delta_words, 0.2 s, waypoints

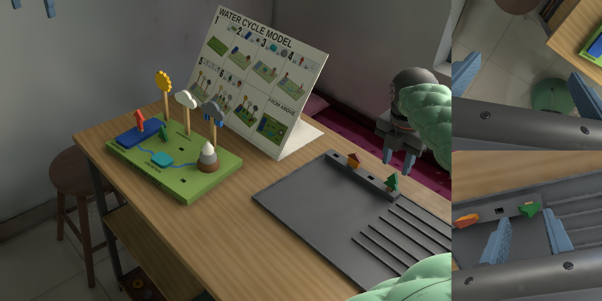R 392 668 778, 11 99 8, 64 0 -77, 40. L -486 439 1113, 0 100 0, 88 0 -47, 110. Camera 776, 0 63 78, 100 0 0

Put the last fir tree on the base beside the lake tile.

R right 3 down 7 near 1 tipaway 0 L right 0 tipaway 0
